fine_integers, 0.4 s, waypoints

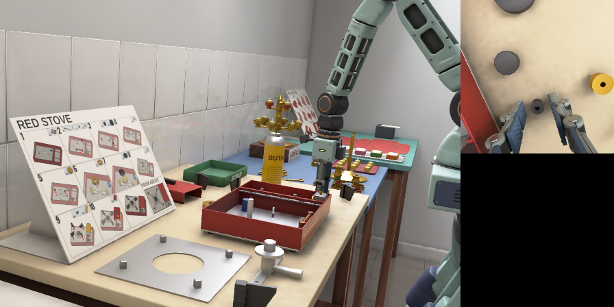R 386 -77 845, 1 0 -100, -8 -100 0, 35. Base. Camera 110 1331 1236, 37 -91 -19, -92 -39 8
38557,-7727,84467,-31377,1227,-113,3519,0,0,0

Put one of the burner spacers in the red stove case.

38583,-7757,84301,-31373,1218,-142,819,3,14,0
